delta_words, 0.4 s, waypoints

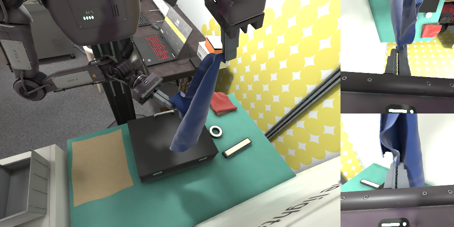R 24 442 350, 82 18 -55, -56 -1 -83, 2. L 127 190 288, 33 94 7, -21 0 98, 2. Base. Camera 848, 5 82 58, 100 -6 0

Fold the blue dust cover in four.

R left 23 up 22 near 18 tipaway 3 ccw 10 tipleft 8 close 2 L right 28 down 14 near 2 tipnear 1 ccw 3 close 2 B500500500
